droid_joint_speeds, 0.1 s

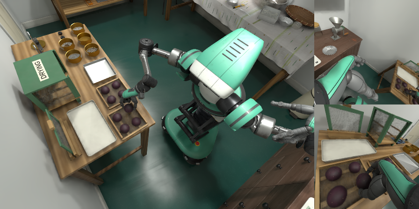R joints 105 65 -72 131 -125 97 -69, 546 -213 55, 23 23 -95, 70 -71 0, 34, tips 15 11 124, 15 76 125, 7 44 64, -10 42 57, -22 42 52. L joints 75 116 31 108 -48 110 -74, 244 286 432, 45 -63 -63, -66 -72 24, 96, tips 15 12 123, 21 -106 124, 4 -106 125, -13 -107 122, -28 -104 102. Torso joints 85. Base. Camera 726 227 891, -34 -38 -86, -82 57 8

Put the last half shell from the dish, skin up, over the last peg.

[-0.03, 0.01, -0.02, 0.00, -0.04, -0.04, 0.01, 0.81, 0.000, 0.000, 0.000, 0.000, 0.000, 0.000, 0.000, 0.000, 0.000, 0.000, 0.000, 0.000, 0.000, 0.000, 0.000, 0.00, 0.00, 0.00, 0.00, 0.00, 0.00, 0.00, 0.00, 0.000, 0.000, 0.000, 0.000, 0.000, 0.000, 0.000, 0.000, 0.000, 0.000, 0.000, 0.000, 0.000, 0.000, 0.000, 0.000, 0.000, 0.000, 0.00]
